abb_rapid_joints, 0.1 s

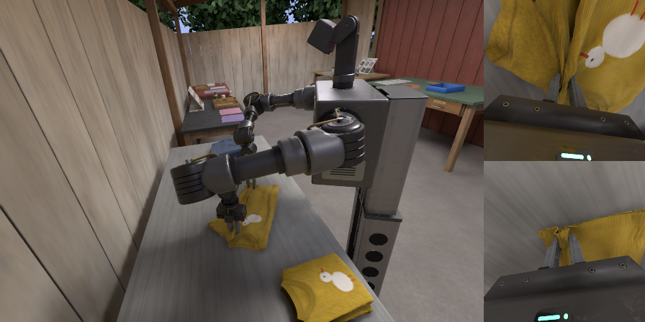R joints 85 20 -116 110 -65 -14 88, 427 -149 15, 1 0 -100, -100 -1 -1, 19. L joints 82 24 -112 112 -69 -16 87, 422 173 15, 0 0 -100, -100 -1 0, 18. Torso joints 760. Base. Camera 146 820 680, 28 -85 -45, -96 -27 -9
T_ROB_R: MoveAbsJ [84.8,19.6,-115.8,110.2,-65.5,-14.2,88.2], vmax, fine, tool0;
T_ROB_R: g_MoveTo 18.7;
T_ROB_L: MoveAbsJ [82.3,24.4,-111.9,112.1,-69.0,-15.8,86.7], vmax, fine, tool0;
T_ROB_L: g_MoveTo 18.1;
Set_torso [760.0];
Set_base [0.0,0.0,0.0];

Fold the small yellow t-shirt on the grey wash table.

T_ROB_R: MoveAbsJ [84.4,19.5,-115.9,110.5,-65.5,-14.5,88.5], vmax, fine, tool0;
T_ROB_R: g_MoveTo 16.6;
T_ROB_L: MoveAbsJ [82.0,24.7,-112.0,112.3,-68.8,-16.1,86.7], vmax, fine, tool0;
T_ROB_L: g_MoveTo 15.6;
